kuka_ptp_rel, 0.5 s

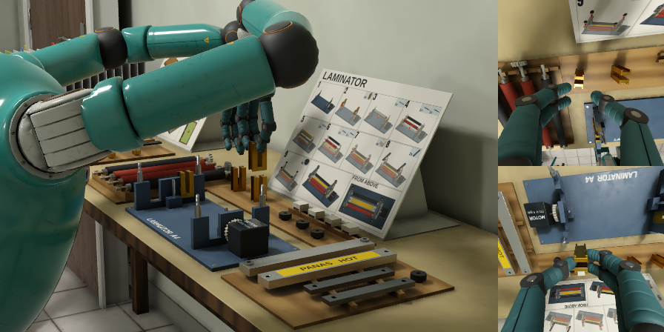R joints 130 58 -76 101 109 -94 -14, 485 -83 978, 1 2 -100, 5 100 2, 13, tips 0 -15 145, 12 15 146, -12 15 146. L joints 117 59 -73 82 -81 96 -50, 587 179 912, -2 0 -100, -15 -99 0, 28, tips 0 23 146, 12 -22 146, -12 -22 146. Torso joints 364. Base. Camera -275 -1378 1308, 48 84 -24, 87 -50 0

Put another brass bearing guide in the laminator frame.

R: PTP_REL {A1 -4.41, A2 7.98, A3 -1.22, A4 13.91, A5 -2.12, A6 5.85, A7 2.05}
R: GRIP(0.0)
L: PTP_REL {A1 -1.03, A2 -0.32, A3 -0.29, A4 -0.20, A5 -0.70, A6 -1.10, A7 -0.70}
